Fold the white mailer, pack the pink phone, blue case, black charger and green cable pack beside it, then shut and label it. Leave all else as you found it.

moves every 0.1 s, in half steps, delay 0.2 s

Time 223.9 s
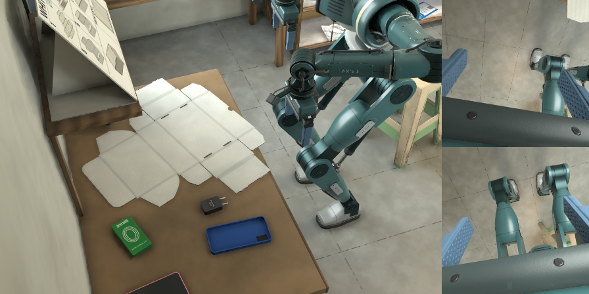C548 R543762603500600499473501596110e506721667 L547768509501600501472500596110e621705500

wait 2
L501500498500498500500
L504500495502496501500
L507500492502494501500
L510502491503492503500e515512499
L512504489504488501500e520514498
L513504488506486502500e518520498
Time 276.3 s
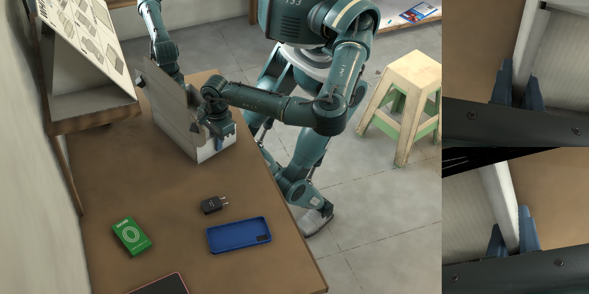C548 R456795559499600499437500578009e440734632 L492794517499600500438500578009e561735488

L499534497
L501530498
hold
hold
hold
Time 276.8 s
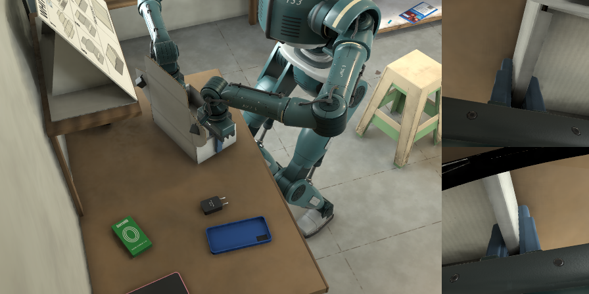C548 R456795559499600499437500578009e440734632 L492796517499600499438500578009e561735488

R504512501501502498500 L499512497501502498500
R508504503501504498500 L496502494501506498500
R515502505503510499500 L493500491501512498500
R521502507503516499500 L491500488503516499500
R527502507501520498500 L490500486503520499500
R529502508501522498500 L488500485501524498500
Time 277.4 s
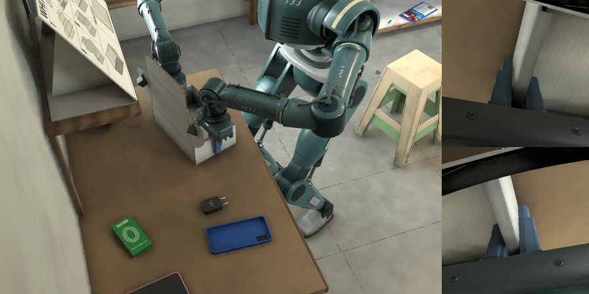C548 R458795559499600500442500582009e440734632 L491796516500600499443500582009e561735488

R531502509500524500500 L486500485500526500500
R532502507500524500500 L486500485500524500500
R530502504500522500500 L488500487501522498500
R524502504501516498500 L489500490501518498500
R514502503500508500500 L493500495500510500500
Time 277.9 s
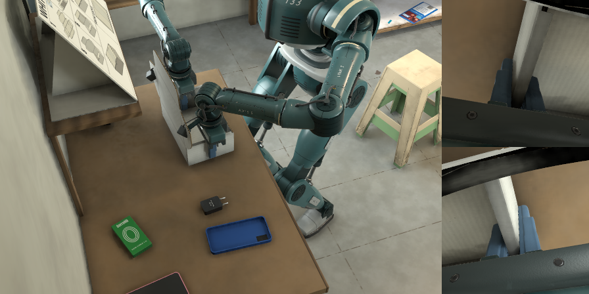C548 R466795561499600500462500593009e440735632 L488796512499600500462500593009e559735488

hold
hold
hold
R500500500501498498515 L500500500499500497515
L498498499
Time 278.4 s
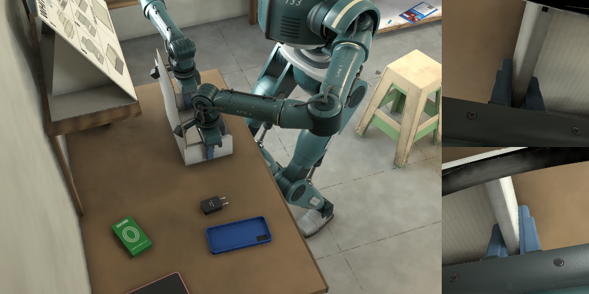C548 R468795562499600500468500595009e440735631 L487796511499600500469500595009e559735489

R500498500 L498498499500500500500
R500490500 L501490498e501486498
R503450499 L503446499
R502412501 L504404499
R502406505e498450499 L509404499
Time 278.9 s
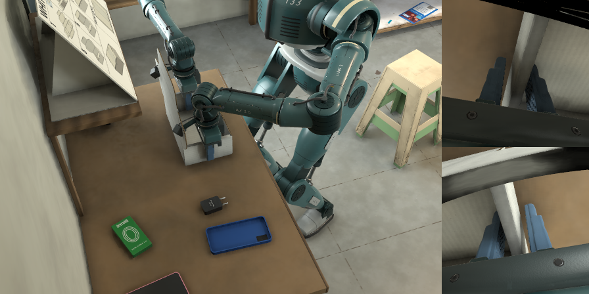C548 R468793562500600500467500595024e440735631 L487793510500600500469500595024e558734489

R503420510 L515430495
R501446522 L531460483
R499468538 L553482470
R500480566 L579494456
R500486591 L599502446
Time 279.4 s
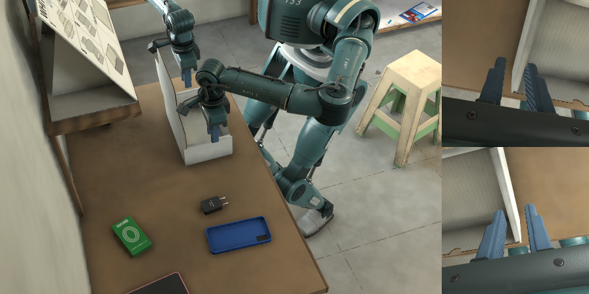C548 R469773565500600500467500595024e439725633 L492774508500600500469500595024e562725487

R501490589 L609506443
R500494568 L610506441
R500498536 L610508441
L604508443
L589506452
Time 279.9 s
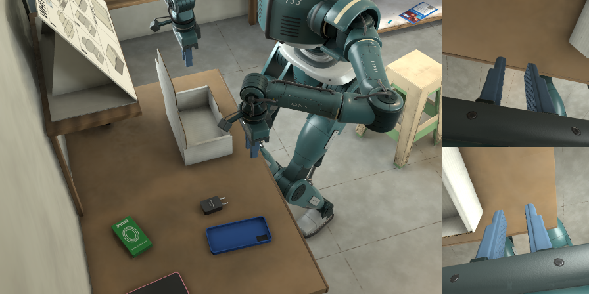C548 R469769585500600499468501595024e438724652 L519775493499600500469500595024e590726483

L568504464
L534502482
L511500493
hold
hold
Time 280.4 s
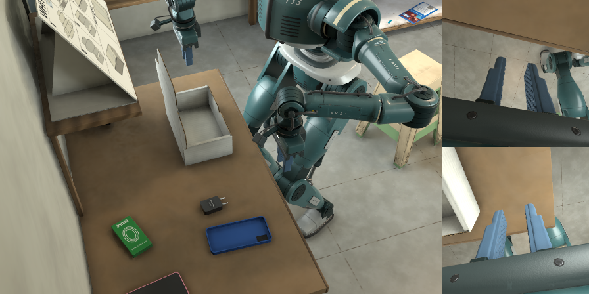C548 R469769586500600500467500595024e438724653 L537776483499600500469500595024e612727486

hold
hold
hold
R501498503
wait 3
B499501498
B499504494
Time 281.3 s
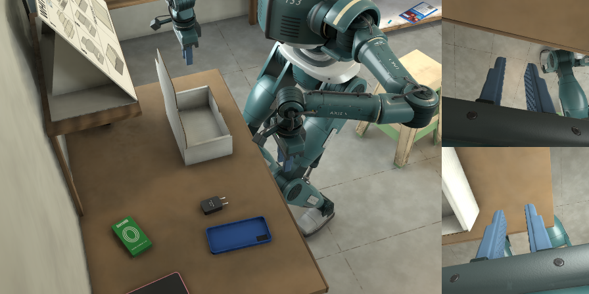C548 R469769586500600500467500595024e438724653 L537776483500600500469500595024e611727486

B500509487
B501514480
B501518473
B501522467
B501525461
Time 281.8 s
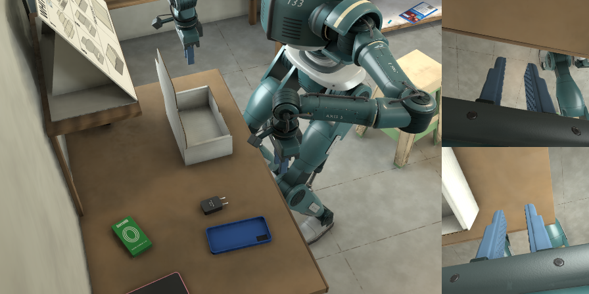C548 R471769587500600500472500596024e441724655 L533776481500600500473500596024e609727482

B502528456
B502531453
L500500500 B502534449
B503536446
B503537443
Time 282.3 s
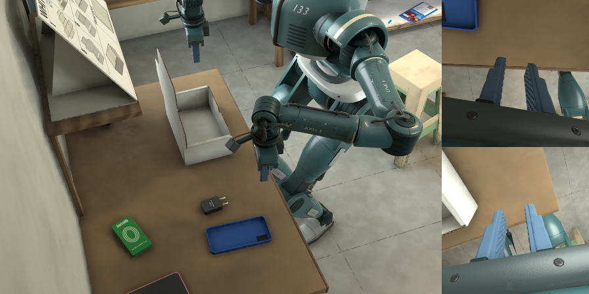C548 R476769589500600500487500599024e457724661 L521776475500600500489500599024e597727465

B503537443
B503537443
B503537443
B502536445
B502534448
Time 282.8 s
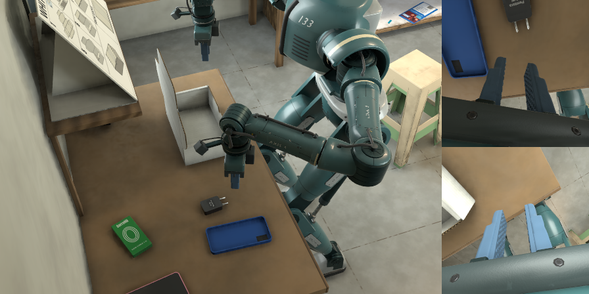C548 R484769590500600500509500600024e480724665 L503775469500600500511500599024e575727443

B502532451
B502530455
B501527460
B501523465
B501519470
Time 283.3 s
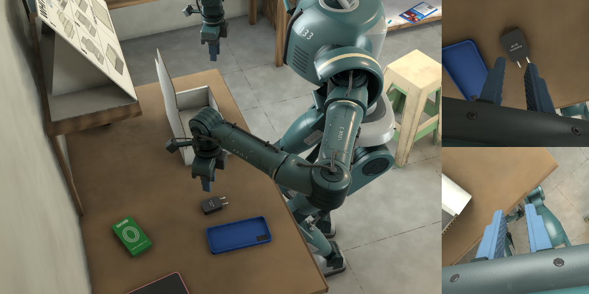C548 R490769590500600500527500596024e502724664 L487776468500600500529500596024e552727428

B501515477
B501510484
B500506491
hold
hold
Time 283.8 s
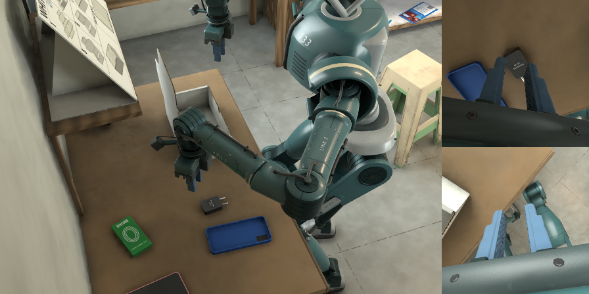C548 R494769590500600500536500593024e513724662 L479776468500600500537500593024e539727422

hold
hold
hold
L493504477500492500540
L483510452500482500540
L474518428500472500540
